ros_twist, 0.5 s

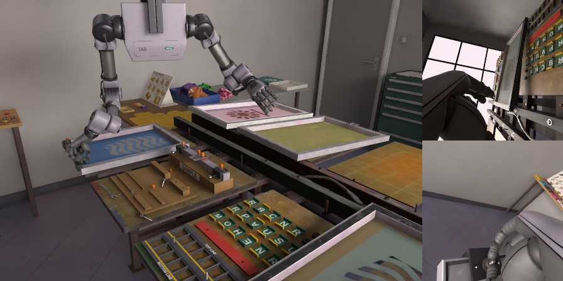R 206 -380 38, 2 1 -100, -33 -94 -1, 0, tips 14 36 109, 22 56 110, 5 45 63, -12 43 56, -28 40 51. L 427 413 282, 42 53 -74, -90 36 -26, 96, tips 15 12 123, 26 -105 124, 5 -106 125, -16 -106 122, -40 -102 103. Base. Camera 1662 -145 668, -90 23 -36, 25 97 0

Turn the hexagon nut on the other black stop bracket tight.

right_twist: {linear: {x: 0.000, y: 0.000, z: 0.001}, angular: {x: 0.00, y: 0.01, z: -0.22}}
right_gripper: {position: 0.000}
right_thumb: {thumb_x: -0.001, thumb_y: -0.005, thumb_z: 0.002}
right_index: {index_x: 0.000, index_y: 0.004, index_z: 0.002}
right_middle: {middle_x: 0.000, middle_y: 0.000, middle_z: 0.000}
right_ring: {ring_x: 0.000, ring_y: 0.000, ring_z: 0.000}
right_little: {little_x: 0.000, little_y: 0.000, little_z: 0.000}
left_twist: {linear: {x: 0.000, y: 0.000, z: 0.000}, angular: {x: 0.00, y: 0.00, z: 0.00}}
left_gripper: {position: 0.096}
left_thumb: {thumb_x: 0.000, thumb_y: 0.000, thumb_z: 0.000}
left_index: {index_x: 0.000, index_y: 0.000, index_z: 0.000}
left_middle: {middle_x: 0.000, middle_y: 0.000, middle_z: 0.000}
left_ring: {ring_x: 0.000, ring_y: 0.000, ring_z: 0.000}
left_little: {little_x: 0.000, little_y: 0.000, little_z: 0.000}
cmd_vel: {linear: {x: 0.000, y: 0.000}, angular: {z: 0.000}}
